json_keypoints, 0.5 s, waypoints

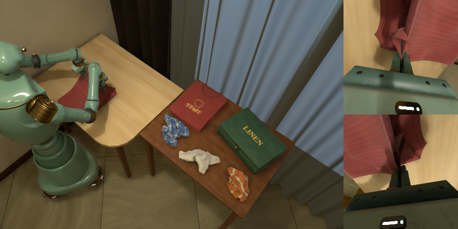R 467 -98 123, 5 0 -100, 100 0 5, 5. L 466 90 123, 5 0 -100, -100 0 -5, 6. Base. Camera -105 -1189 1615, 41 34 -84, 66 -75 2
{"right": {"points": [460.9, -98.1, 243.1, 454.6, -97.5, 122.6, 479.7, -97.6, 123.9]}, "left": {"points": [459.5, 90.0, 242.8, 452.7, 89.6, 122.3, 478.8, 89.6, 123.7]}, "base": [0.0, 0.0, 0.000]}

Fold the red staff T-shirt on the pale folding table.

{"right": {"points": [504.8, -93.1, 203.2, 490.8, -92.9, 83.4, 515.0, -92.9, 83.0]}, "left": {"points": [502.5, 94.9, 203.0, 489.3, 94.3, 83.1, 513.6, 94.3, 82.9]}, "base": [0.2, 0.0, 0.000]}
